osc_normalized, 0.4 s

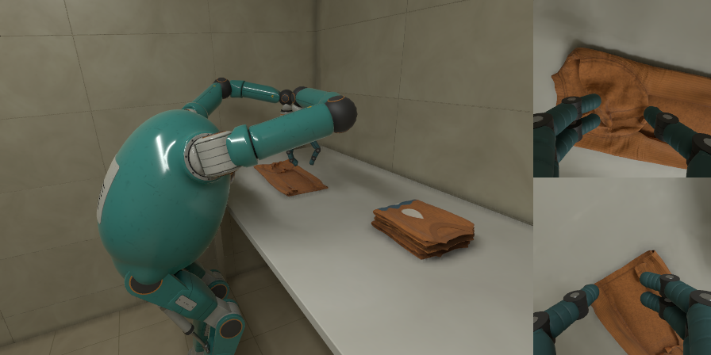R 452 -22 140, 1 0 -100, -84 55 -1, 42, tips 0 -32 145, 12 26 146, -12 26 146. L 550 294 106, 0 1 -100, 12 -99 -1, 44, tips 0 31 146, 12 -30 147, -12 -30 147. Base. Camera -102 -993 490, 36 87 -34, 91 -40 -5

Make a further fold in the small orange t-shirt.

[-0.076, 0.034, -0.080, 0.015, -0.020, -0.343, 0.29, 0.000, -0.008, 0.006, 0.000, 0.036, 0.008, 0.000, 0.035, 0.009, 0.007, -0.420, -0.005, 0.012, 0.004, -0.049, 0.29, 0.000, 0.000, 0.000, 0.000, 0.000, 0.000, 0.000, 0.000, 0.000, 0.000, 0.000, 0.000]
